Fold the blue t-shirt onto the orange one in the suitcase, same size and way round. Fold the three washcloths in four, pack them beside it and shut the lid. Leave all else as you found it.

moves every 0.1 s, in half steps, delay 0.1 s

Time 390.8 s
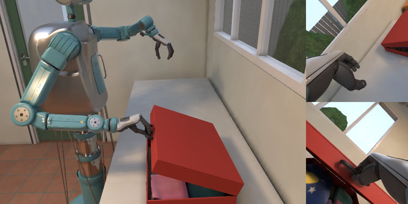C522 R488634486572570502570428502000t516543623i522550626m505540622e368602482 L512582624500600500403500525041t515481624i521425625m504425625e446553686

R475554498
R477554498
R480552498
R480550498t505528485i497474486
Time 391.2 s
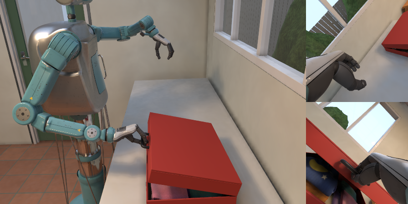C522 R485644485571570502570429502000t516543623i522550626m505540622e367603487 L512582623500600500403500525041t515481624i521425625m504425625e446553686

R483550499
R484548500i497474486
R487544500t506527486m501496497e510512523
R490542501
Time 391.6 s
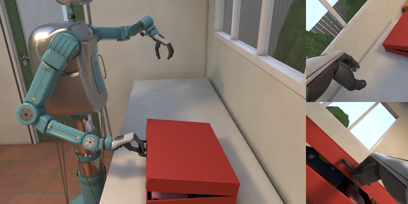C522 R482654485571570502570429502000t516544623i521550626m505540622e368605491 L512582623500600500403500525041t515481624i521425625m504425625e446553686

R490540501
R490536501m501498499
R493534501
R493530501
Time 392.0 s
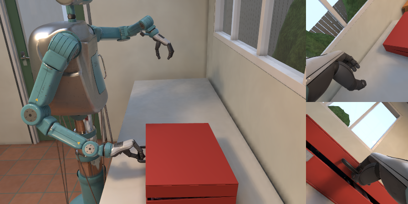C522 R480662485571570502570429502000t516544623i521550626m504540622e370607495 L512582623500600500403500525041t515481624i521425625m504425625e446553686

R494526502
R496524501
R496518501
R496520501
